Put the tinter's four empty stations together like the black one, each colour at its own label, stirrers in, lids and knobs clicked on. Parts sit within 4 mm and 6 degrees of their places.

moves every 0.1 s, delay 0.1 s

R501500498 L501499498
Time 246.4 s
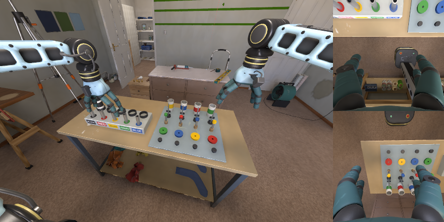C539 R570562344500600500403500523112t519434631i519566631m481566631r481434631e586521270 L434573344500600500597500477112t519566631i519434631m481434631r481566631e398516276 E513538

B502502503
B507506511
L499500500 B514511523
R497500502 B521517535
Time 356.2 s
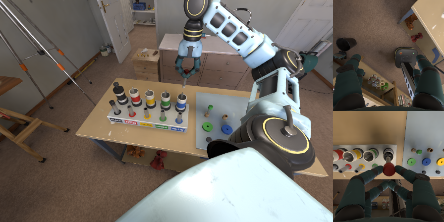C552 R518570355500600500599500484020t518483631i519520631m481506627r481494627e582548326 L370568257500600500581500558112t519566631i519434631m481434631r481566631e397510185 E465552

R475496498e490452495
R476496499501501501500e487455494
R464495498e475450494
R450495496e459446494
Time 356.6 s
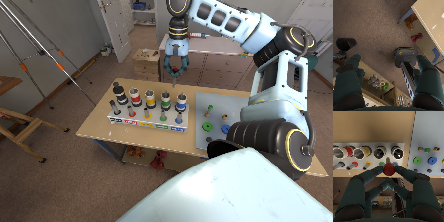C552 R507569354500600500599500485020t518483631i519520631m481506627r481494627e576534327 L370568257500600500581500558112t519566631i519434631m481434631r481566631e397510186 E465552

R439496493e446446493
R435498491e440454492
R434501488e436464491
R434504486e435474490
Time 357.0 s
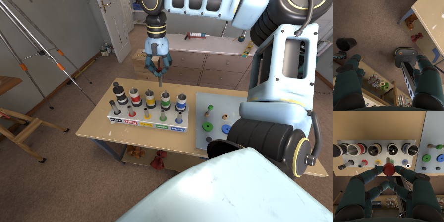C552 R489568353500600500599500484020t518483631i519520631m481506627r481494627e560516325 L370568257500600500581500558112t519566631i519434631m481434631r481566631e397510186 E465552

R435509483e435483488
R436515481e435490486
R440525480e438497485
R446533479e443503486
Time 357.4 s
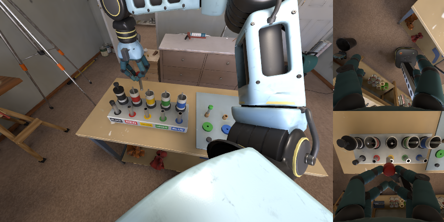C552 R469569349500600500599500484020t518483631i519520631m481506627r481494627e538508320 L370568257500600500581500558112t519566631i519434631m481434631r481566631e397510186 E465552

R458541482e453507489
R471545485e464510493
R485541491e476510497
R494532495e486509500
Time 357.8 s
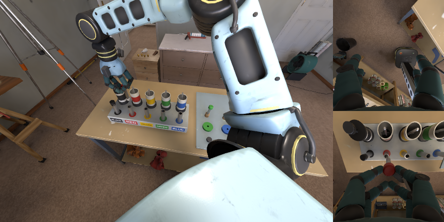C552 R450583342500600501599500484020t518483631i519520631m481506627r481494627e521509316 L370568257500600500581500558112t519566631i519434631m481434631r481566631e397510186 E465552

R500519498e493506501
hold
Rt500510497i500482494m500497499r500503499
Rt500506499i500488496m500503501r500497501
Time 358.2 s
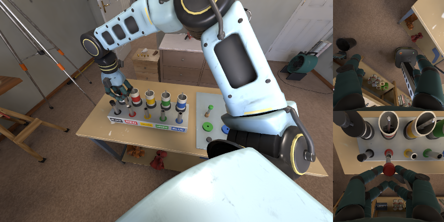C552 R448591341499600500599501484020t518483631i519520631m481506627r481494627e517511315 L370568257500600500581500558112t519566631i519434631m481434631r481566631e397510185 E465552

R502500499
Rt500507498
hold
R501500500
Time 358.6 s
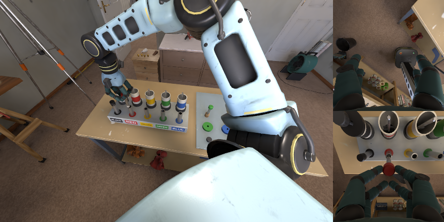C552 R448591341499600500599501484021t518482631i519520631m481509628r481491628e517511316 L370568257500600500581500558112t519566631i519434631m481434631r481566631e397510185 E465552

R501501502499500498500
R500503504499500497500
R501504504499500497500
R501505502e495509505
R502506501
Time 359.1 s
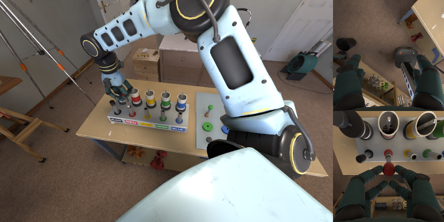C552 R448592342502600499599498484021t518482631i519520631m481509628r481491628e516513316 L370568257500600500581500558112t519566631i519434631m481434631r481566631e397510185 E465552

R502506500
R502504500
R501502499
hold
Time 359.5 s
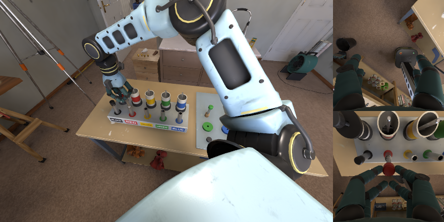C552 R448594342502600499599498484021t518482631i519520631m481509628r481491628e515514317 L370568257500600500581500558112t519566631i519434631m481434631r481566631e397510185 E465552

hold
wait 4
R503499500
hold
hold
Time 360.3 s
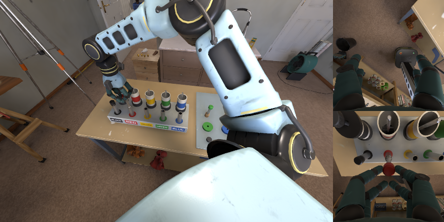C552 R448595342502600499599498484021t518482631i519520631m481509628r481491628e515515317 L370568257500600500581500558112t519566631i519434631m481434631r481566631e397510185 E465552

hold
R502513499
R502526499e491510502
R502536499e487513502
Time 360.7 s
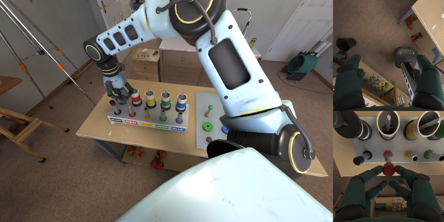C552 R448597342502600499599498484021t518482631i519520631m481509628r481491628e516515318 L370568257500600500581500558112t519566631i519434631m481434631r481566631e397510186 E465552

R501536500i500487496m500499500r500501500
R501530500t500510497i500485495m500496499r500503499
R502522500501500500500t500511496i500483494m500495498r500505498
R502512499t500512495i500481493m500494497r500507497
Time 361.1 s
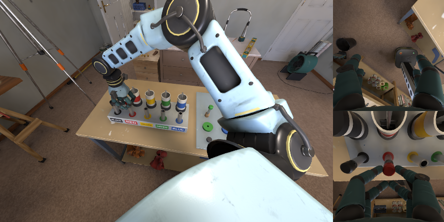C552 R448608342503600499599497484021t518483631i519519631m481507628r481493628e512519318 L370568257500600500581500558112t519566631i519434631m481434631r481566631e397510185 E465552

Rt500510497i500484495m500498499r500503499
Rt500506498i500488496m500502501r500498501
hold
hold
Rt500504499i500494498r500500499
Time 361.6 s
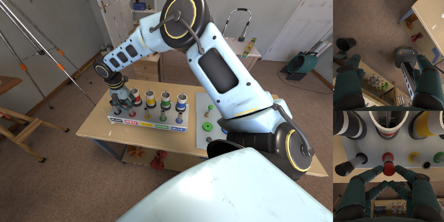C552 R448611342503600500599497484021t518483631i519520631m481508628r481492628e511520319 L370568257500600500581500558112t519566631i519434631m481434631r481566631e397510186 E465552

Rt500501500i500501500m500499500r500501500
R502499500t500498500i500502500m500502500r500499500
R502498500t500496500i500504500m500504500r500496500
Rt500489500i500510500m500514502r500486502
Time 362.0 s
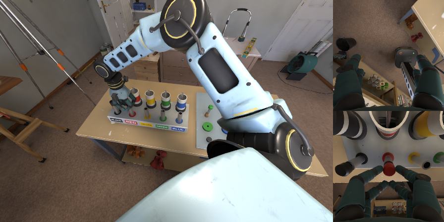C552 R448610342503600500599497484025t518481631i519522631m481509628r481492628e511520319 L370568257500600500581500558112t519566631i519434631m481434631r481566631e397510186 E465552

R501495500t500479500i500521500m500527503r500473503
R501483500i500516500m500526503r500474503
R503469501m500519501r500481501
R513455504m500510500r500490500
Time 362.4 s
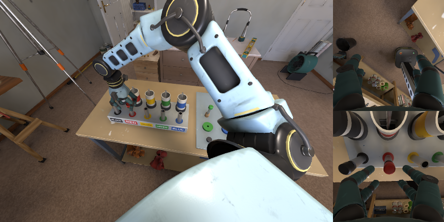C552 R448607342503600500599497484061t518461631i519539632m481533631r481467631e512519318 L370568257500600500581500558112t519566631i519434631m481434631r481566631e397510185 E465552

R524449509r500495500e531481504
R539452514r500497500e544484510
R550461518e554490514
R559472520m500501500e560497516
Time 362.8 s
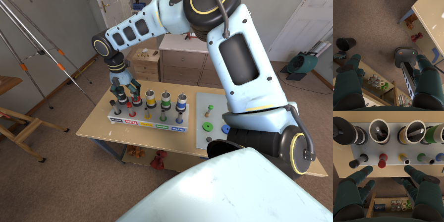C552 R457591346502600500599498484065t518460631i519541631m481539631r481460631e522513319 L370568257500600500581500558112t519566631i519434631m481434631r481566631e397510186 E465552

R564480519e565505517
R567486518e566511514
R568491516e568519511
R569495514e568528509
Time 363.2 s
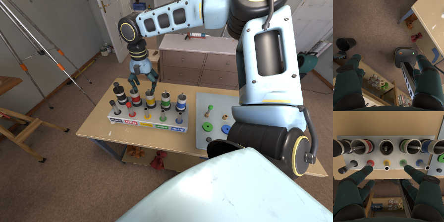C552 R478584352502600500599498484065t518460631i519541631m481540631r481460631e544513324 L370568257500600500581500558112t519566631i519434631m481434631r481566631e397510185 E465552

R569499512e567537506
R570501511e565544502
R570503510e562546495
R571504508500500500500e557544488
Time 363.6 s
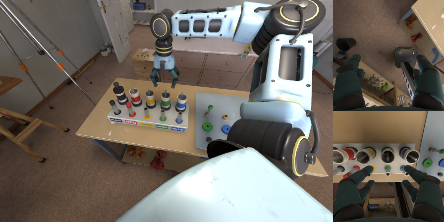C552 R501583357501600500599499484065t518460631i519541631m481540631r481460631e568524327 L370568257500600500581500558112t519566631i519434631m481434631r481566631e397510185 E465552

R571506506
R570507504
R570508502
R569509501
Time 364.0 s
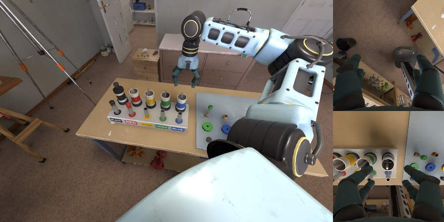C552 R524585359500600500599500484065t518460631i519541631m481540631r481460631e587539321 L369568257500600500581500558112t519566631i519434631m481434631r481566631e397510186 E465552

R569511499
R569511497e528541467
R569512495
R570512494e522526462
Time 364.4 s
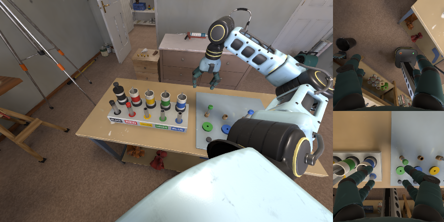C552 R547589359500600500599500485065t518460631i519541631m481540631r481460631e599555310 L369568257500600500581500558112t519566631i519434631m481434631r481566631e396510186 E465552

R570512493500501499500e519518462
R570513491e519508459
R569513490e518500458
R569514488e516493458
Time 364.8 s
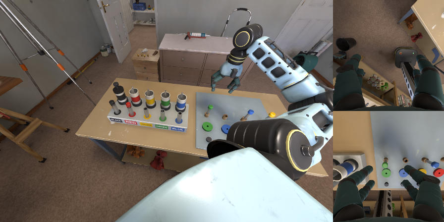C552 R571593357499600500599501484065t518460631i519541631m481540631r481460631e607563297 L369568258500600500581500558112t519566631i519434631m481434631r481566631e396510186 E465552

R568514487e514486459
R568514485e512480459
R567514484500500499500e509480463
R566514482e506487467
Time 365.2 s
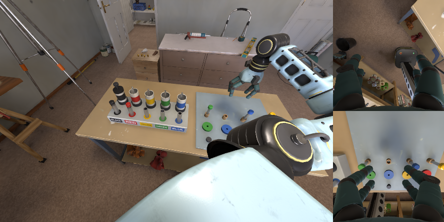C552 R594598353500600500599500484065t518460631i519541631m481540631r481460631e612560283 L369568258500600500581500558112t519566631i519434631m481434631r481566631e396510186 E465552

R566515481e503497473
R565517479
R564518478
R562520476
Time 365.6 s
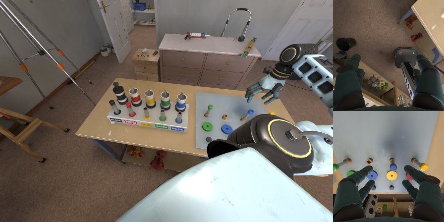C552 R616604347499600500599500484065t518460631i519541631m481540631r481460631e613557273 L369568258500600500581500558112t519566631i519434631m481434631r481566631e396510186 E465552

R560520475
R555522475
R548522476
R535521482
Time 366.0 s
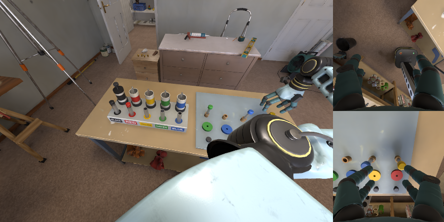C552 R636611340499600500599501484065t518460631i519541631m481540631r481460631e613558267 L369568258500600500581500558112t519566631i519434631m481434631r481566631e396510186 E465552

R522518488
R511512493
hold
hold
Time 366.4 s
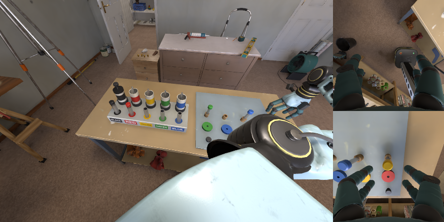C552 R644617336500600500599500484065t518460631i519541631m481540631r481460631e613559266 L369568258500600500581500558112t519566631i519434631m481434631r481566631e396510186 E465552

hold
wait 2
R498499499
R497499499
hold
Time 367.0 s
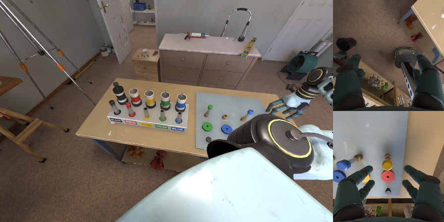C552 R644617335500600500599500484065t518460631i519541631m481540631r481460631e613559266 L369568258500600500581500558112t519566631i519434631m481434631r481566631e396510186 E465552

hold
hold
R500507499t500506500i500494500m500494500r500506500
R499515499t500512500i500488500m500488500r500512500e499508500
R499518500t500512500m500488500r500512500
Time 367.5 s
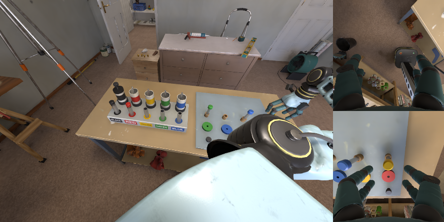C552 R644617335500600500599500484063t518461631i519540631m481539631r481461631e613559266 L369568258500600500581500558112t519566631i519434631m481434631r481566631e396510186 E465552

R499515499t500512500i500488500m500488500r500512500
R500509499t500513500i500487500m500488500r500512500
Rt500513500i500487500m500487500r500512500
Rt500506500i500492500m500494500r500507500
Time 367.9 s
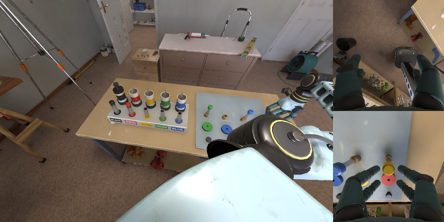C552 R643623335500600500599500484032t518477631i519525632m481525631r481475631e613562266 L369568258500600500581500558112t519566631i519434631m481434631r481566631e396510186 E465552

Ri500499500m500494500r500506500
Rt500505499i500493498m500496499r500504499
R500497499t500510496i500485494m500488495r500511495
R500486499t500515494i500477491m500482492r500517492
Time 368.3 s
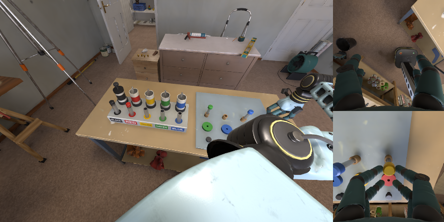C552 R643623336500600500599500484023t518482632i519521632m481516631r481484631e613562266 L369568258500600500581500558112t519566631i519434631m481434631r481566631e396510186 E465552

R499471500t500515493i500476490m500483492r500516492
R496455500500499500500m500490495r500510495
R490445499500498500500t500514494
R478443499500497500500
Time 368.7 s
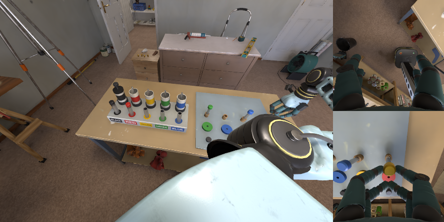C552 R643615336500600500599500484020t518484631i519520632m481505627r481494627e613559265 L369568258500600500581500558112t519566631i519434631m481434631r481566631e396510186 E465552

R466445499500495500500e500490493
R455452499500494500500e500492494
R446459500500494501500e500485493 Le500500499
R440468500499494501500e500484496
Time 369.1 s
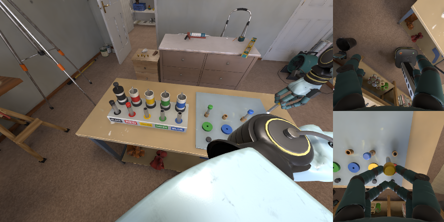C552 R633597336501600500599499489020t518484631i519520632m481505627r481494627e613555263 L369568258500600500581500558112t519566631i519434631m481434631r481566631e396510186 E465552

R436474500499494501500 Le499501500
R434479499499493501500e500488500
R432483500500493501500e499483505
R431485500500493501500
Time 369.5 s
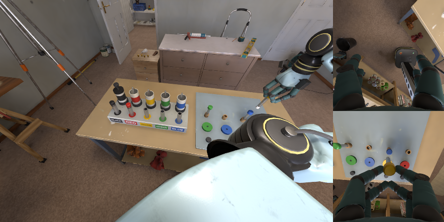C552 R613587336501600500600499496020t518484631i519520632m481505627r481494627e613551262 L369569258500600500581500558112t519566631i519434631m481434631r481566631e396511186 E465552

R431488499499494502500
R431489500500494502500e500490521
R431492500500494502500e499486525
R431494500500494501500e498482528
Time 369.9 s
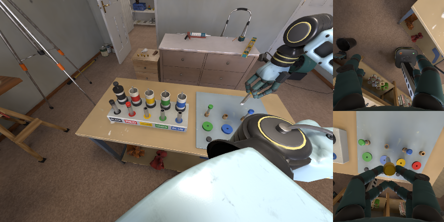C552 R589581336501600500600499504020t518484631i519520632m481505627r481494627e613545266 L369567258500600500581500558112t519566631i519434631m481434631r481566631e396510186 E465552

R430496499500494501500e495482535
R430497499499494501500e494490543
R430497499500493502500e490499552
R430498499500493502500e486509560
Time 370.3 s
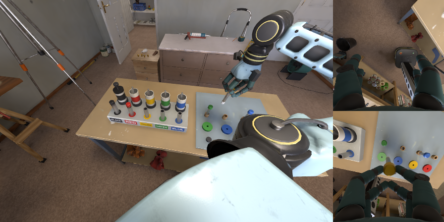C552 R566580337502600500599498511020t518484631i519520632m481505627r481494627e612540278 L369568258500600500581500558112t519566631i519434631m481434631r481566631e396511186 E465552

R430499500500493502500
R430500500500494501500
R430501500500494501500
R430502499500494501500
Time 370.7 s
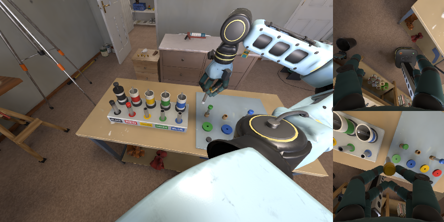C552 R545580337501600500598499519020t518484631i519520632m481505627r481494627e605544300 L369568258500600500581500558112t519566631i519434631m481434631r481566631e396511186 E465552

R431502499500494502500e444530564
R431503499500494501500e438526556
R431504499500494501500e437516546
R431505499500493501500e438503537
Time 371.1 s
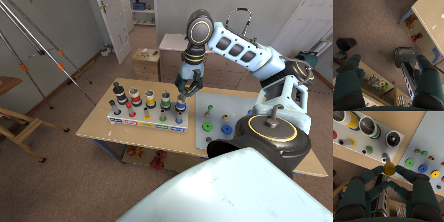C552 R518581337501600499596500526020t518484631i519520632m481505627r481494627e587554323 L369568257500600500581500558112t519566631i519434631m481434631r481566631e396511186 E465552

R431506499501493501500e440492529
R432508499501494501500e443484522 Le500499501
R434510499e445480516 Le500500501
R439513500501498501500e448483511
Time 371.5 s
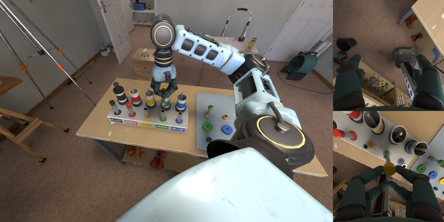C552 R494583337501600499594499534020t518484631i519520632m481505627r481494627e566554334 L370568257500600500581500558112t519566631i519434631m481434631r481566631e397511185 E465552

R447516501e454491507
R463518501e470497503
R479518500e483503501 Le500501502
R492512500
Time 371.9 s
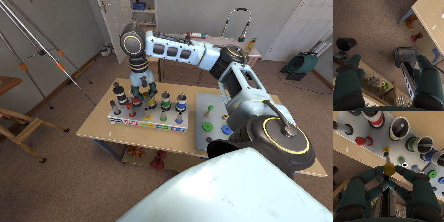C552 R476588337501600499593499536020t518484631i519520632m481505627r481494627e550550337 L370568257500600500581500558112t519566631i519434631m481434631r481566631e397511185 E465552

Rt500513495i500476489
R502502500
hold
R501500500
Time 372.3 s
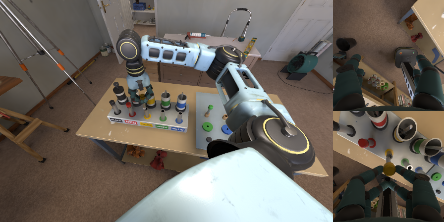C552 R473591337500600500593500535020t518484631i519520631m481505627r481494627e548550337 L370568257500600500581500558112t519566631i519434631m481434631r481566631e397510185 E465552

hold
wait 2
R503499500
hold
hold
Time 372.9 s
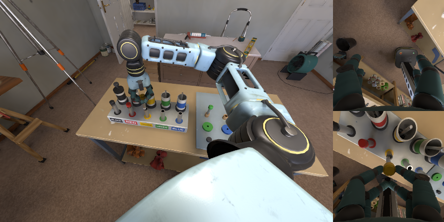C552 R473591337500600500594500535020t518484631i519520631m481505627r481494627e548550337 L370568257500600500581500558112t519566631i519434631m481434631r481566631e397510185 E465552

hold
hold
R501501500500500499500
R500502501501500498500
R500504502502500497500
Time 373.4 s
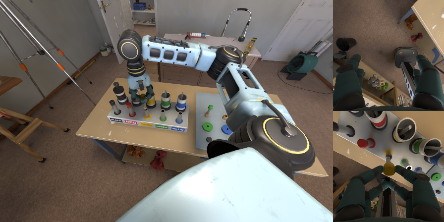C552 R473591338501600500594499535020t518484631i519520631m481505627r481494627e549550337 L370568257500600500581500558112t519566631i519434631m481434631r481566631e397510185 E465552

R500505502
R500506501
R501506500
R501505499
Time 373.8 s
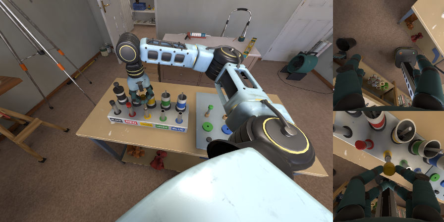C552 R473593338503600502593496535020t518484631i519520631m481505627r481494627e547551337 L370568257500600500581500558112t519566631i519434631m481434631r481566631e397510185 E465552

hold
hold
R501500499
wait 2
R501513500
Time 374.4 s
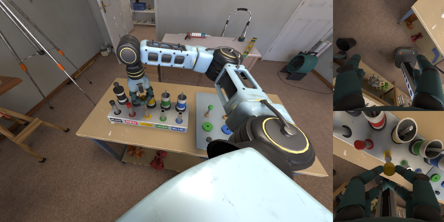C552 R473595338503600502593497535020t518484631i519520631m481505627r481494627e547551337 L370568257500600500581500558112t519566631i519434631m481434631r481566631e397510185 E465552

R501526500
R502535499
R502536499
R502530499500500500500
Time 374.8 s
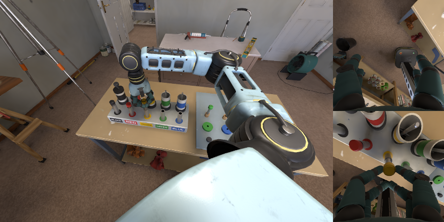C552 R473600338503600501593496535020t518484631i519520631m481505627r481494627e548554337 L370568257500600500581500558112t519566631i519434631m481434631r481566631e397510185 E465552

R501522499
R501512499
R501505500
hold
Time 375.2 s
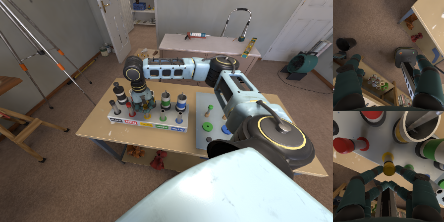C552 R473610338504600501593496535020t518484631i519520631m481505627r481494627e548558337 L370568257500600500581500558112t519566631i519434631m481434631r481566631e397510185 E465552

hold
Rt500510497i500481493m500494498r500506498
R501499499t500503499i500494498m500498499r500502499
Rt500499500i500501500m500501500r500499500
R501498499t500497500i500503500m500503500r500497500
R501498500t500495500i500505500m500505500r500495500
R501496500t500483500i500517500m500522503r500480503
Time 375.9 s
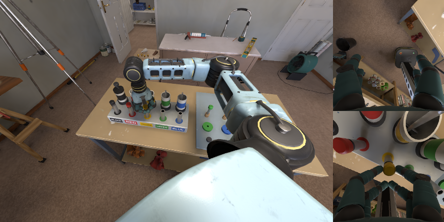C552 R473611338503600501593496535024t518481631i519522631m481507627r481492627e548558337 L370568257500600500581500558112t519566631i519434631m481434631r481566631e397510185 E465552

R501487500t500479500i500519500m500529504r500472504
R501475499t500484500i500514500m500526503r500475503
R501462499m500516501r500484501e497483501
R501454499t500498500m500508500r500492500
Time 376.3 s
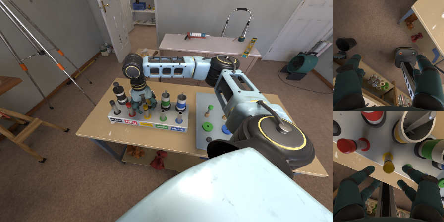C552 R473607338503600501593496535061t518461631i519539632m481532631r481468631e548557337 L370568257500600500581500558112t519566631i519434631m481434631r481566631e397510185 E465552

R501454500r500496500
R501459500m500502500
R501468499e495484499
R501477499e496486499 Le500500502
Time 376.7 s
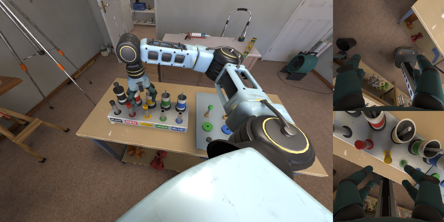C552 R473592339503600502593497535065t518460631i519541632m481540631r481460631e547551337 L370568257500600500581500558112t519566631i519434631m481434631r481566631e397511186 E465552

R501487499e498489499
Re498495500
hold
hold
